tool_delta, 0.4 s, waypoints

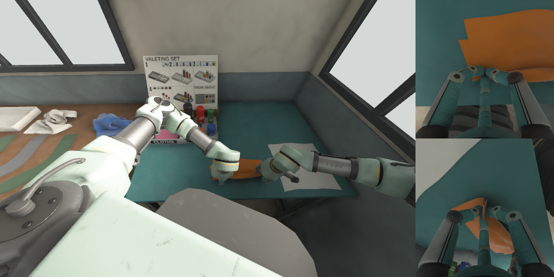R 263 620 294, -1 97 23, -87 10 -47, 4, tips 0 -11 147, 6 4 144, -10 4 147. L 58 620 291, -1 97 23, 88 -10 47, 5, tips 0 11 147, 11 -3 147, -8 -4 145. Base. Head 22 50. Camera 652, 0 77 64, 100 0 0

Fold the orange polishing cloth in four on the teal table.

R503502504501499500496t500501499i494496496m501501499 L496498504500501500495t500499499i497498499m509504495
